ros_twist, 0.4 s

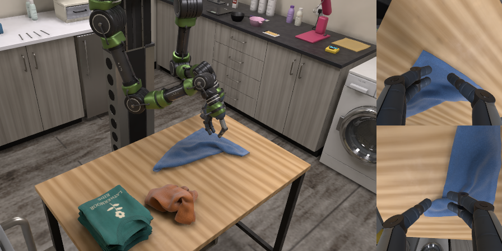R 540 11 965, 7 5 -100, -100 -7 -7, 28, tips 0 -23 145, 12 22 147, -12 22 147. L 380 156 915, 10 -11 -99, 78 62 1, 28, tips 0 23 146, 12 -22 146, -12 -22 146. Base. Camera 1392 -951 1851, -61 57 -56, 66 75 5

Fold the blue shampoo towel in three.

right_twist: {linear: {x: 0.046, y: 0.109, z: -0.060}, angular: {x: 0.03, y: 0.07, z: 0.19}}
right_gripper: {position: 0.028}
right_thumb: {thumb_x: 0.000, thumb_y: 0.000, thumb_z: 0.000}
right_index: {index_x: 0.000, index_y: 0.000, index_z: 0.000}
right_middle: {middle_x: 0.000, middle_y: 0.000, middle_z: 0.000}
left_twist: {linear: {x: -0.020, y: -0.026, z: -0.034}, angular: {x: -0.04, y: -0.04, z: -0.22}}
left_gripper: {position: 0.028}
left_thumb: {thumb_x: 0.000, thumb_y: 0.000, thumb_z: 0.000}
left_index: {index_x: 0.000, index_y: 0.000, index_z: 0.000}
left_middle: {middle_x: 0.000, middle_y: 0.000, middle_z: 0.000}
cmd_vel: {linear: {x: 0.000, y: 0.000}, angular: {z: 0.000}}
